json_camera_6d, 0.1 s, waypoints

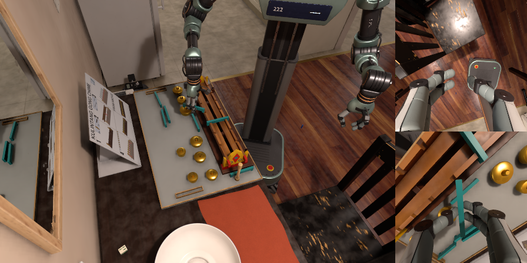R -20 -125 1297, -1 66 75, -36 70 -62, 5, tips 0 -11 145, 12 10 147, -12 11 146. L 629 -27 1097, 4 64 77, -98 -14 16, 23, tips 0 20 146, 12 -19 146, -12 -19 147. Base. Camera 1800, 0 -63 -77
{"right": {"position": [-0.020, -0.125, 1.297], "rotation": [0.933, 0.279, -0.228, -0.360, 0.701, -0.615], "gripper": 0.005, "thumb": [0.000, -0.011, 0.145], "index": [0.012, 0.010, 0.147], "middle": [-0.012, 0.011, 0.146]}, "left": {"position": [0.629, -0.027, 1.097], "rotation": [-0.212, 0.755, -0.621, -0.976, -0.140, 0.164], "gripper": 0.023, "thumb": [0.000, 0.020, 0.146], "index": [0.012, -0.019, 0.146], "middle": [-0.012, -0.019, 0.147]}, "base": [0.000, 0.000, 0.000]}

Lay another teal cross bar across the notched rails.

{"right": {"position": [0.042, -0.167, 1.330], "rotation": [0.984, -0.137, 0.114, 0.178, 0.729, -0.661], "gripper": 0.000, "thumb": [0.000, 0.003, 0.138], "index": [0.012, -0.001, 0.142], "middle": [-0.012, 0.000, 0.141]}, "left": {"position": [0.629, -0.027, 1.098], "rotation": [-0.212, 0.754, -0.621, -0.976, -0.140, 0.164], "gripper": 0.023, "thumb": [0.000, 0.020, 0.146], "index": [0.012, -0.019, 0.146], "middle": [-0.012, -0.019, 0.146]}, "base": [0.000, 0.000, 0.000]}
